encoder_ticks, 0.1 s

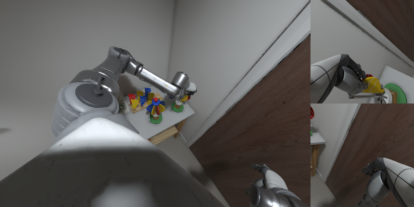R joints -11 14 -15 143 0 -94 18, 409 -264 1020, 0 0 -100, 100 0 0, 104, tips 9 -10 133, 25 112 135, 7 113 135, -11 113 131. L joints 52 61 -81 114 22 -52 45, 637 233 1021, 20 29 -94, -79 61 2, 0, tips 18 -44 134, 25 -61 135, 6 -59 134, -11 -43 71. Torso joints 915. Base. Head 43 54. Camera 108 51 1604, 43 40 -81, 69 -73 0
1926,2203,1874,3679,2044,980,2251,104,9,-10,133,25,112,135,7,113,135,-11,113,131,2643,2738,1128,3343,2297,1455,2563,0,18,-44,134,25,-61,135,6,-59,134,-11,-43,71,915,0,0,2048,2541,2660

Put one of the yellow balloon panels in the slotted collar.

1926,2203,1874,3679,2044,979,2251,104,9,-10,133,25,112,135,7,113,135,-11,113,131,2642,2742,1126,3332,2301,1471,2550,0,20,-59,128,24,-54,132,6,-52,130,-11,-44,70,915,0,0,2048,2541,2660
